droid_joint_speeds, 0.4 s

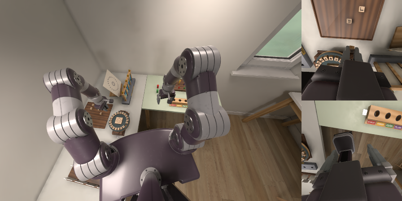R joints 4 2 43 108 0 27 -4, 357 -208 1008, 0 0 -100, 0 -100 0, 94. L joints 10 40 25 94 -1 21 55, 451 257 906, 1 1 -100, 90 -44 1, 16. Torso joints 789. Base. Camera 9 -15 1650, 50 -12 -86, -23 -97 0

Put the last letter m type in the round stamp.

[0.00, 0.00, 0.00, 0.00, 0.00, 0.00, 0.00, 0.00, -0.19, -0.41, 0.16, 0.48, 0.08, -0.23, -1.17, 1.00, 0.000, 0.000, 0.000, 0.000]
